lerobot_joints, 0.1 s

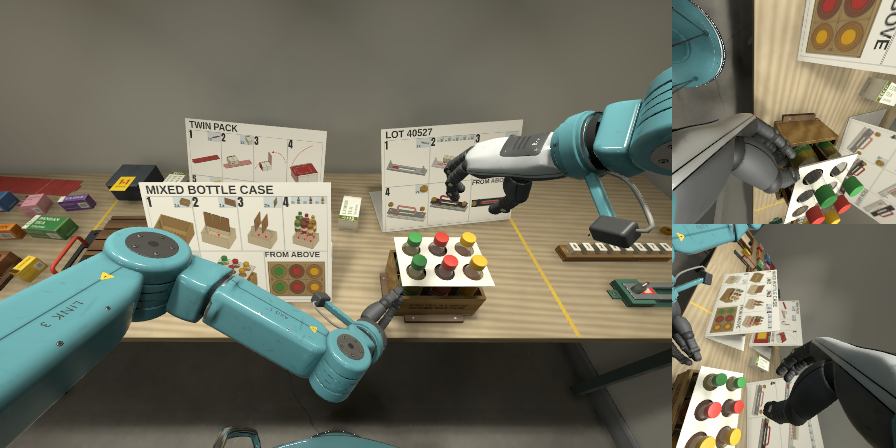R joints 82 67 -64 134 71 -69 10, 418 -212 369, 30 -16 -94, 61 79 6, 41, tips 15 19 125, 24 75 126, 7 75 125. L joints 66 6 -117 107 -1 -65 -87, 378 -121 141, 75 -67 -1, 0 -2 100, 13, tips 15 -33 124, 24 -61 125, 7 -61 125. Torso joints 433. Base. Head 0 48. Camera 111 0 649, 67 0 -74, 0 -100 0
{"right_j1.pos": 81.8, "right_j2.pos": 67.4, "right_j3.pos": -64.3, "right_j4.pos": 134.4, "right_j5.pos": 71.3, "right_j6.pos": -68.6, "right_j7.pos": 10.2, "right_grip.pos": 43, "right_thumb_x.pos": 14.8, "right_thumb_y.pos": 19.1, "right_thumb_z.pos": 124.5, "right_index_x.pos": 24.0, "right_index_y.pos": 75.4, "right_index_z.pos": 125.6, "right_middle_x.pos": 6.6, "right_middle_y.pos": 75.4, "right_middle_z.pos": 125.0, "left_j1.pos": 66.4, "left_j2.pos": 5.6, "left_j3.pos": -117.1, "left_j4.pos": 106.5, "left_j5.pos": -1.4, "left_j6.pos": -65.3, "left_j7.pos": -87.4, "left_grip.pos": 14, "left_thumb_x.pos": 15.1, "left_thumb_y.pos": -32.6, "left_thumb_z.pos": 124.1, "left_index_x.pos": 24.1, "left_index_y.pos": -60.9, "left_index_z.pos": 125.4, "left_middle_x.pos": 6.5, "left_middle_y.pos": -60.8, "left_middle_z.pos": 125.0, "t1.pos": 433.4, "forward.pos": 0.0, "left.pos": 0.0, "turn_left.pos": 0.0, "pan.pos": 0.0, "tilt.pos": 47.7}

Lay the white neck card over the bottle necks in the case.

{"right_j1.pos": 81.9, "right_j2.pos": 67.3, "right_j3.pos": -64.3, "right_j4.pos": 134.4, "right_j5.pos": 71.3, "right_j6.pos": -68.6, "right_j7.pos": 10.2, "right_grip.pos": 43, "right_thumb_x.pos": 14.9, "right_thumb_y.pos": 19.0, "right_thumb_z.pos": 124.5, "right_index_x.pos": 23.8, "right_index_y.pos": 75.5, "right_index_z.pos": 124.9, "right_middle_x.pos": 6.6, "right_middle_y.pos": 75.4, "right_middle_z.pos": 125.0, "left_j1.pos": 67.2, "left_j2.pos": 5.6, "left_j3.pos": -116.7, "left_j4.pos": 107.5, "left_j5.pos": -0.5, "left_j6.pos": -65.9, "left_j7.pos": -87.7, "left_grip.pos": 17, "left_thumb_x.pos": 15.1, "left_thumb_y.pos": -29.7, "left_thumb_z.pos": 124.1, "left_index_x.pos": 24.1, "left_index_y.pos": -64.0, "left_index_z.pos": 125.4, "left_middle_x.pos": 6.5, "left_middle_y.pos": -63.8, "left_middle_z.pos": 125.0, "t1.pos": 433.4, "forward.pos": 0.0, "left.pos": 0.0, "turn_left.pos": 0.0, "pan.pos": -0.1, "tilt.pos": 47.6}
